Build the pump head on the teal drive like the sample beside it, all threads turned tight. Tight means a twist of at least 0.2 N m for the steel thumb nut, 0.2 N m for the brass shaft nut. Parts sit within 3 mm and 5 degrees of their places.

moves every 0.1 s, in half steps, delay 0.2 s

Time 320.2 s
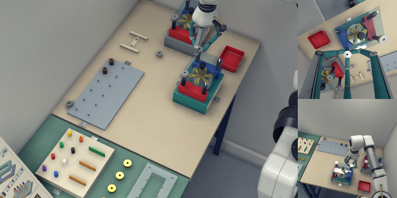C552 R557821551500600500401500484020t500484698i513510698m486509698e645763555

R501498497500386500500t500498500i501500500m499501500
R501498497500364500500t500497500i502501500m499502500e500504500
R501498497500356500500t500495500i504501500m496503500
R500496496500352500500i505501500m496503500
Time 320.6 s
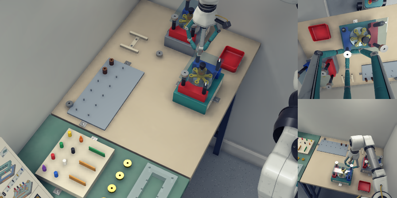C552 R557821551500600500412500452025t500481699i515511699m483510699e645764555

R501496497500352500500m497501500
R501496497500352500500t500499501e504502500
R501496497500352500500t500499501m499500501
R500496496500352500500i501500500
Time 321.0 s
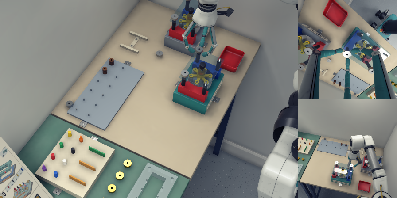C552 R557821551500600500475500403035t500476699i520512699m479513699e644764555

R500496496501352502500
R501498497501352502500
R501498497500352500500e504504500
R501496497500352500500
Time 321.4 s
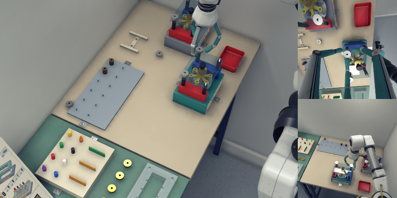C552 R557821551500600500554500416037t500475700i521512699m478513700e644764555

R501496497500352500500
R501496497500352500500
R503496496500352500500e503506501
R501496497501352502500
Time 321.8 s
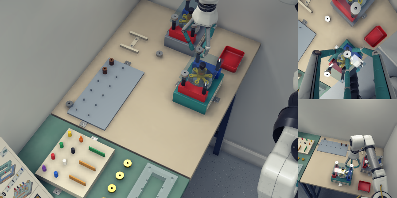C552 R557821551500600500599500483037t500475700i521512699m478513700e644765555

R500496496501352502500
R501498497500352500500e504504500
R501498497500352500500
R501496497500352500500
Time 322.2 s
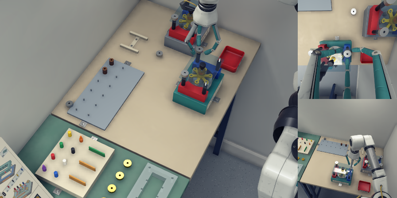C552 R557821551500600500579500561037t500475700i521512699m478513700e644766555

R500496496500352500500
R501496497500352500500e504504500
R501498497500376500500
R501496497500420500500
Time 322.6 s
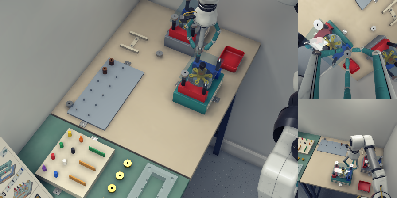C552 R557821551500600500508500600037t500475700i521512699m478513700e644766555

hold
R501498497
hold
hold
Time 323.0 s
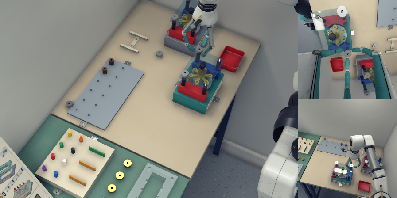C552 R557821551500600500455500589037t500475700i521512699m478513700e644766555

R500498496500506500500t500504500i498499501m503498500
R500498496500512500500t500506500i496498501m505497500
R500498496500522500500t500506500i496498500m505497500
R501496497500534500500t500504500i495497500m504497500
